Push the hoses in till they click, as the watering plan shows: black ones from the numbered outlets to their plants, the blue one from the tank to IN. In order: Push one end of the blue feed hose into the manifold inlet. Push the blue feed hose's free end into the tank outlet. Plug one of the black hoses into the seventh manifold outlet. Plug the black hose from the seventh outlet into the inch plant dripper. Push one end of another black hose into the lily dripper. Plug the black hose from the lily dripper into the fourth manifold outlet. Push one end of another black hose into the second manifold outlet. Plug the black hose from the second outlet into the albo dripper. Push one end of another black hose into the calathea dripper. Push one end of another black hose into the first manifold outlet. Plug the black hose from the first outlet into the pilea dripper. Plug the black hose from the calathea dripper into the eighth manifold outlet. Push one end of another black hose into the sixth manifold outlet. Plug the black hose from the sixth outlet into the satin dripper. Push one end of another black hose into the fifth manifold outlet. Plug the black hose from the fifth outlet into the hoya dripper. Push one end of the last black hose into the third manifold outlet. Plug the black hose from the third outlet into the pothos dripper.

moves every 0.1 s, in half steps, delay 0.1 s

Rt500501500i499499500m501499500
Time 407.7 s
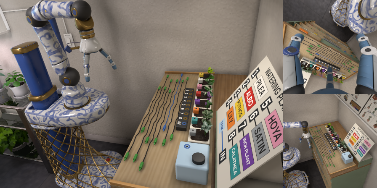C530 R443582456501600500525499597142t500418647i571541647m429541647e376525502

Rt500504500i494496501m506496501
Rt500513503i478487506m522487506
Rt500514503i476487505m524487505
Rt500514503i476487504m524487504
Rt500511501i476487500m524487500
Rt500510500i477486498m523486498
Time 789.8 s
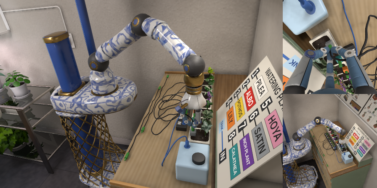C530 R541633411501600500478501598003t500491647i509506646m492505647e500545477

R499510498
R498510501
hold
hold
R498512501
R498516501
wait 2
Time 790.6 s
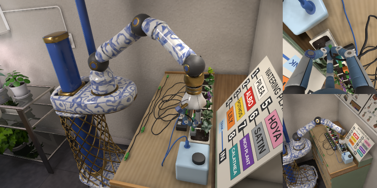C530 R541633411501600499479501598003t500491647i509506646m492505647e500545477

R498508501
R498500501
R498496501
R497492500
hold
hold
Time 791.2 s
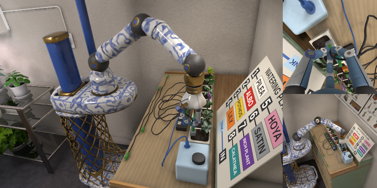C530 R541632411500600500479500598002t500491647i509505646m493504647e500544477

hold
R500498500t500505497i494496496m507496496
Rt500499498i499499498m501499498
Rt500493499i505502499m494503499
Rt500492500i506503500m492504500
Rt500492501i507504501m491505500
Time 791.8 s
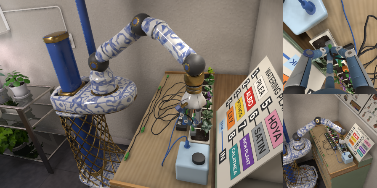C530 R541632411500600500479500598007t500488646i510506645m491505646e500544477

Rt500496501i504502501m495503501
hold
hold
R498502501
hold
hold
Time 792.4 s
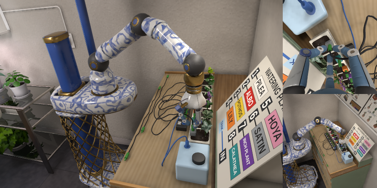C530 R541632411500600500479500598019t500482647i515509646m484509647e500544477

hold
R502476499t500495500i505503500m496503500e499498506
R502448496t500489500i510506500m491505500
R503428485t500487500i512507500m489507500
R505420472m491505500
R507426474i505503500
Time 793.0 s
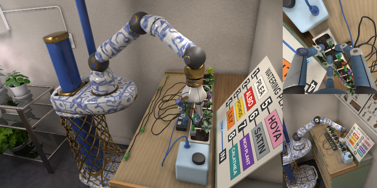C530 R541623410500600500478500598036t500473647i523513646m478513647e498542477

R506440482
R502462490
hold
hold
hold
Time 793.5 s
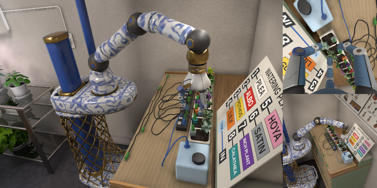C530 R542610406500600500478500598047t500468647i528516646m473516647e496542473

Rt500487500i494497502m506497502
hold
Rm506496501
Ri492495500m508495499
Ri491495498m509494498
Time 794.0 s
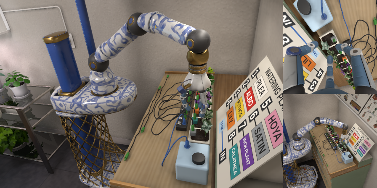C530 R542610406500600500478500598047t500456647i522513648m478513649e496542473

Ri492495498
hold
hold
Rm501500500
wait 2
R480498514500504500500
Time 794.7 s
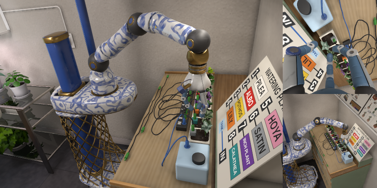C530 R542610406500600500478500598034t500456647i514508647m486508647e496542473

R459498529500510500500e488460541
R440498547500516500500e478446558
R430498556501520502500e466438562
R413496565501524502500e450432565
R401498575503528500500e436430567
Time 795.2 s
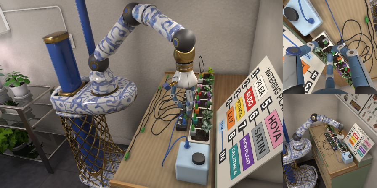C530 R531610414501600500489500599034t500456647i514508647m486508647e491531484

R395508580503530500500e426436564
R399524576501528502500
R413556567503524503500
R428586557503520503500
R440600547503518503500
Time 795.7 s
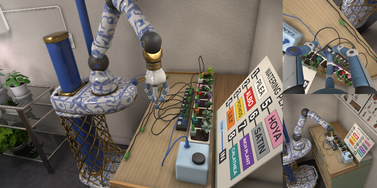C530 R506616434502600501514499599034t500456647i514508647m487508647e473516498

R446602542501516502500e522510495
R453590534501512502500e528516490
R461576528500510500500e526516484
R470560523500508500500e520512483
R477542516500506500500
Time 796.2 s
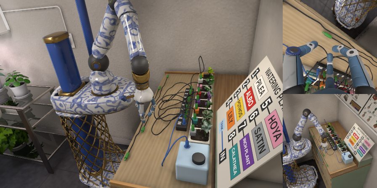C530 R492641444501600502527498596034t500456647i514508647m487508647e477518496

R489522509
hold
hold
hold
hold
R499516498e504506486
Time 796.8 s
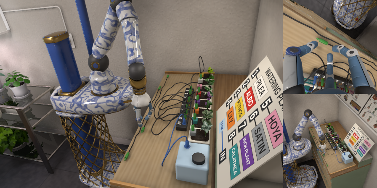C530 R489647447501600502529498596034t500456647i514508647m487508647e479520493

R497530497e507510471
R499534496500498503500e505510465
R499528498e500508466
R499524498500500500500
R499518498
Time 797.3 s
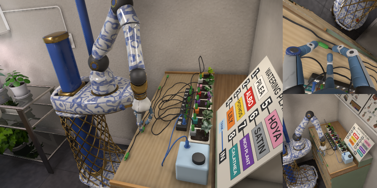C530 R489654446500600502529498596034t500456647i514508647m487508647e480522487

R500508500
Rt500499500
Rt500500499
hold
Ri496498500m504498500
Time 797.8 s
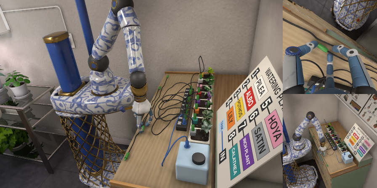C530 R489656446500600502529498596035t500455647i514508647m487508647e481523484

hold
Rt500501500i496498500m504497500
Rt500501501i497498500
Ri498499500m502499500
Rt500501502
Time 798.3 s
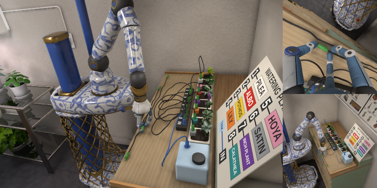C530 R489656446500600502529498596029t500455646i510506647m490505647e481523484

hold
R500502500
Rt500501499
Rt500500498
Rt500498497
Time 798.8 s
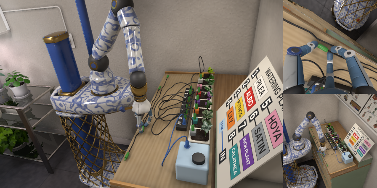C530 R489656446500600502529498596028t500456648i510505647m491505647e481523485

hold
hold
R501496502485500504500t500500501
R502494506471500509500t500502502
R505492509464500509500t500501502
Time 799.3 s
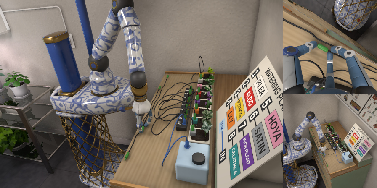C530 R489656446499600498529502596029t500454645i510505647m491505647e481523486

R505490506461500509500
R505490506461498512500
R505490509461498512500
R505490509459500511500
R505488506459500511500
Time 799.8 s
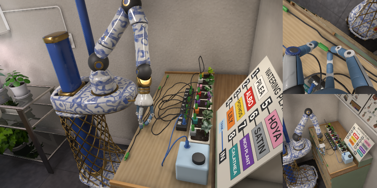C530 R489654447489593466527536589028t500455647i510505647m491505647e490527513

R505488506461500512500
R506490508461500512500
R506490508462498511500
R505490506464498509500
R503494503478500505500
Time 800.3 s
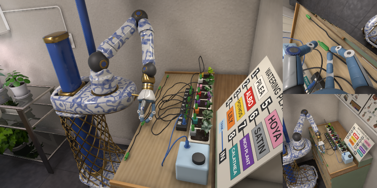C530 R490651448480574436521567571028t500455647i510505647m491505647e495552551

R500498500491500502500
R499500498
hold
hold
hold
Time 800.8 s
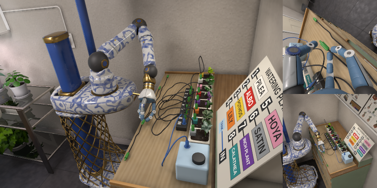C530 R490650448478567429519575564028t500455647i510505647m491505647e493562560

hold
hold
Rt500507500i497499500m502499500
Rt500505502m502499499
hold
